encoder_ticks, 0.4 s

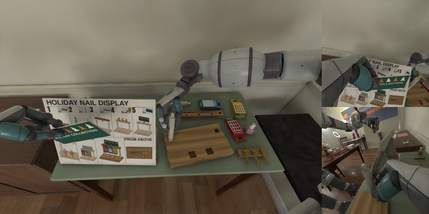R joints 101 63 -101 106 136 -64 -37, 486 -198 906, -68 17 -71, 28 96 -4, 3, tips 21 42 153, 24 75 154, 9 56 79. L joints 40 79 -23 137 83 -36 54, 511 166 1061, -14 -72 -68, -98 18 1, 0, tips 22 -51 153, 25 -69 154, 9 -56 79. Torso joints 472. Base. Camera 192 -30 1429, 60 -25 -76, -38 -92 0
3197,2762,896,3249,3596,1318,1631,3,21,42,153,24,75,154,9,56,79,2498,2947,1783,3610,2995,1634,2665,0,22,-51,153,25,-69,154,9,-56,79,472,0,0,2048

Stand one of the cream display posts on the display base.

3186,2762,896,3246,3588,1329,1626,0,23,53,150,25,64,151,9,56,79,2498,2947,1783,3609,2996,1633,2665,0,23,-61,150,26,-60,151,9,-56,79,472,0,0,2048
